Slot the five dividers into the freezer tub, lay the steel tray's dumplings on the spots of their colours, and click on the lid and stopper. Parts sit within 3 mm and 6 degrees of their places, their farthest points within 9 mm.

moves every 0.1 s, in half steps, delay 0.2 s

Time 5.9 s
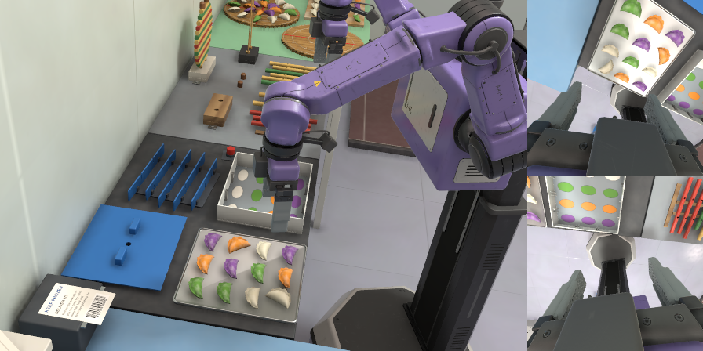C535 R548653579500600500485500599094e571601659 L520677476500600500486500599094e595588492

hold
B505500502
B518500508
B534500516
B545501522
L489508495 B546501523
B538501518
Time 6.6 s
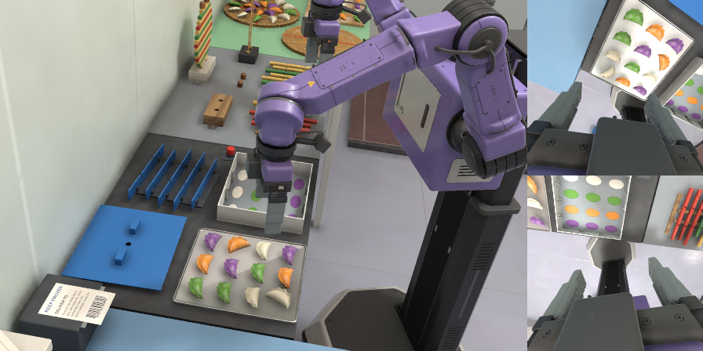C535 R537652574500600500482500598094e556600655 L512677470500600500482500598094e586588488

L506496500 B522500509
hold
hold
L507494504
hold
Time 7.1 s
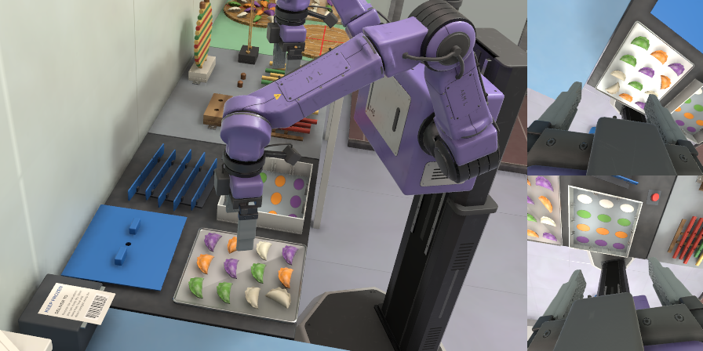C535 R526653568500600500478500598094e543600650 L505677463500600500478500598094e579588485

hold
hold
hold
hold
hold
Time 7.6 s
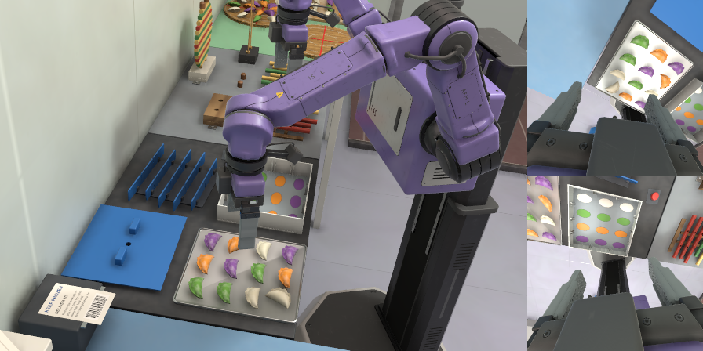C535 R526653568500600500479500598094e543601650 L505677463500600500479500598094e579588485

hold
hold
hold
R500502500500502500460
R490512499500514500460
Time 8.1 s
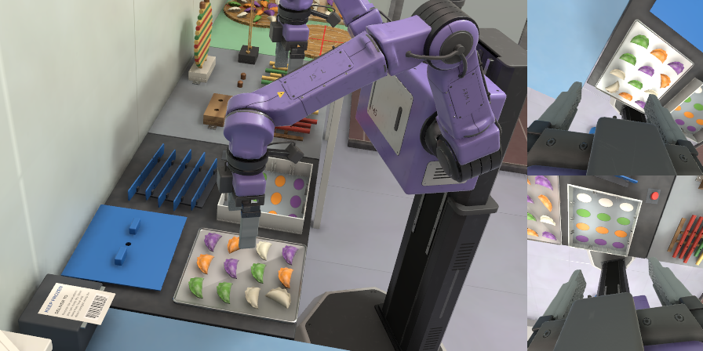C535 R526653568500600500479500598094e543601650 L505677463500600500479500598094e579588485

R477526499500528500460
R457546496500554500472
R439566494500576500500
R424584494500596500500
R414594493500606500500
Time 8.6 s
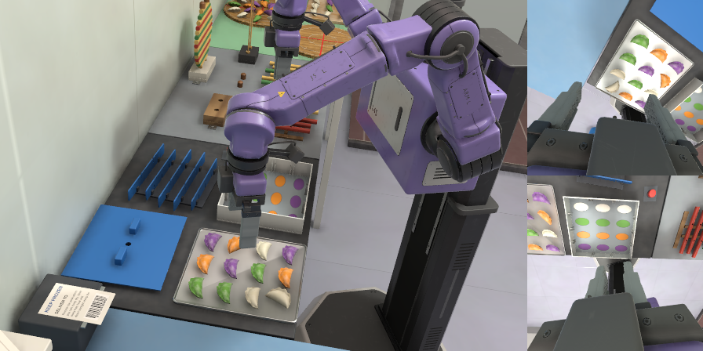C535 R520659568500600500504500600026e540602649 L505677463500600500479500598094e579588485

R410600493499614502500
R408602493499616502500
R406602492499618502500
R406602492499616502500
R406602492499618502500
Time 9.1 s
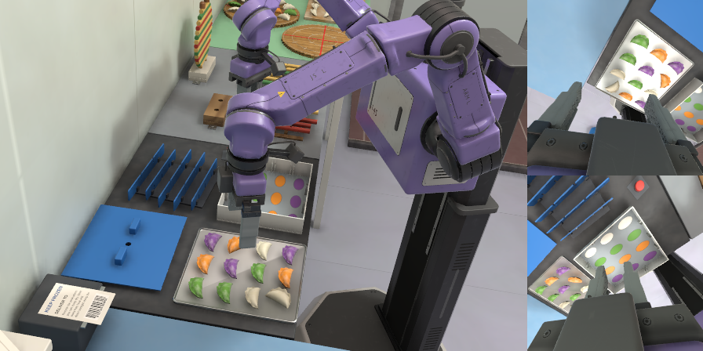C535 R502679566501600500574499567026e531609643 L505677463500600500479500598094e579588485

R408602493499616502500
R410600493499612502500e459548453
R414598493499600502500
R422594493499570502500
R435588493
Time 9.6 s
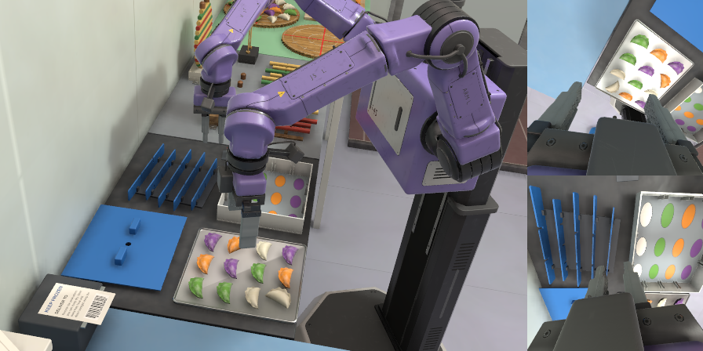C535 R483700565501600500600499492026e522619633 L505677464500600500479500598094e579588485

R453574497
R471558499
R485534499
R496516499
hold
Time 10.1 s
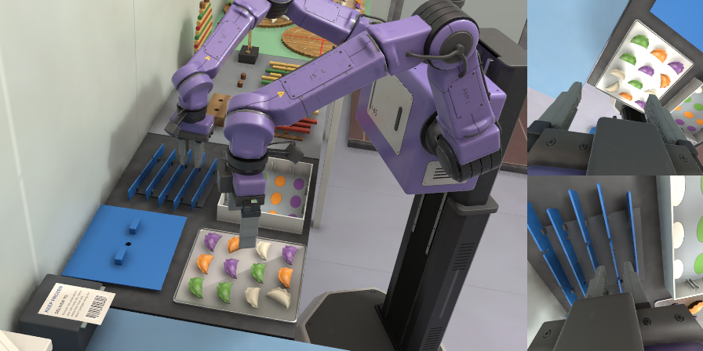C535 R474715564501600500597499476026e517628628 L505677463500600500479500598094e579588485

hold
hold
hold
R500512500500500500496
R500526500
R502542501
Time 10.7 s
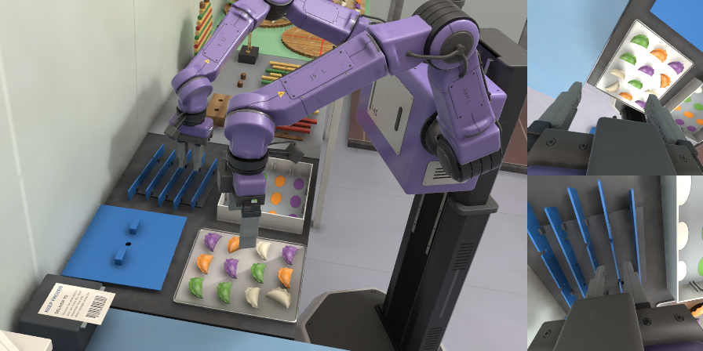C535 R473716564500600500597500476025e517628628 L505677463500600500479500598094e579588485

R500548500
R502546501
R500540500
R502526501
hold
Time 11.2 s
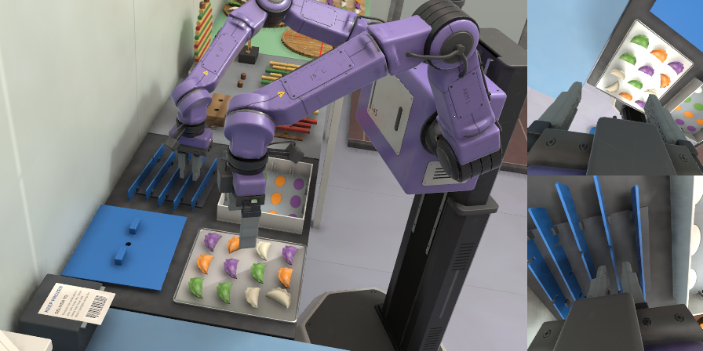C535 R474725564500600500597500476022e515633626 L505677463500600500479500598094e579588485

hold
R500500500499500502478
hold
hold
hold
